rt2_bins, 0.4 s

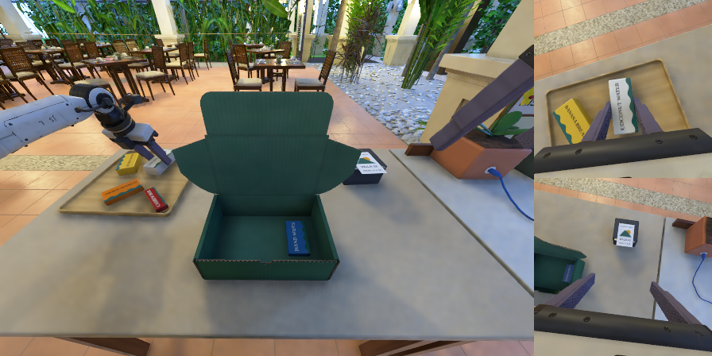R 438 -279 274, 35 6 -93, 18 -98 0, 128. L 631 471 34, 39 -1 -92, -4 -100 0, 50. Base. Head 8 40. Camera 154 12 399, 76 11 -64, 14 -99 0

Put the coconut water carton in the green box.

0 128 128 128 128 128 128 0 105 117 175 128 131 129 172 128 128 128 128 128
